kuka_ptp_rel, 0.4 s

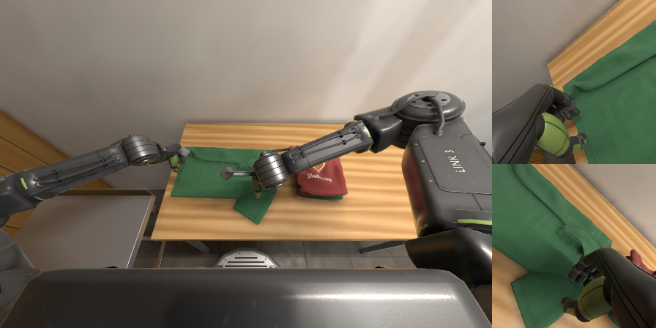R joints 90 23 -112 126 52 -80 110, 347 -38 84, -22 0 -98, 98 1 -22, 31, tips 15 24 124, 21 70 125, 4 70 125, -13 71 122, -27 72 109. L joints 58 64 -76 120 41 -66 63, 451 255 77, -6 0 -100, -100 0 6, 31, tips 15 -24 124, 21 -69 125, 4 -70 125, -12 -71 121, -28 -72 109. Torso joints 461. Base. Head 0 55. Camera 95 2 599, 57 0 -82, 0 -100 0

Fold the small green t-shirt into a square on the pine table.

R: PTP_REL {A1 -4.57, A2 -5.15, A3 -5.12, A4 7.33, A5 -12.01, A6 -9.58, A7 13.28}
R: GRIP(30.9)
L: PTP_REL {A1 -5.32, A2 5.39, A3 -1.39, A4 7.11, A5 -6.98, A6 2.06, A7 5.45}
L: GRIP(30.7)
SET_torso({t1 0.9})
